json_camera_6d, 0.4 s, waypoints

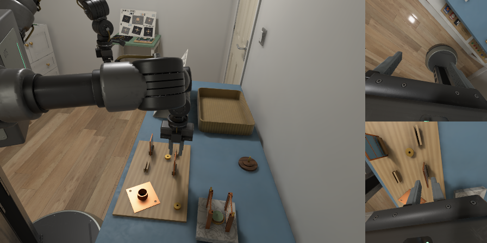R -25 112 821, -7 83 56, 100 9 -2, 24. L -370 -249 1101, -7 83 56, 40 54 -75, 110. Base. Camera 667, 7 -83 -56
{"right": {"position": [-0.025, 0.112, 0.821], "rotation": [0.068, -0.553, 0.830, 0.995, 0.093, -0.019], "gripper": 0.024}, "left": {"position": [-0.370, -0.249, 1.101], "rotation": [0.915, -0.172, 0.364, 0.397, 0.536, -0.745], "gripper": 0.110}, "base": [0.000, 0.000, 0.000]}

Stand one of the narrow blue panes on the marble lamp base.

{"right": {"position": [-0.029, 0.151, 0.848], "rotation": [0.059, -0.561, 0.826, 0.996, 0.092, -0.010], "gripper": 0.024}, "left": {"position": [-0.370, -0.249, 1.102], "rotation": [0.915, -0.171, 0.364, 0.397, 0.536, -0.745], "gripper": 0.110}, "base": [0.000, 0.000, 0.000]}
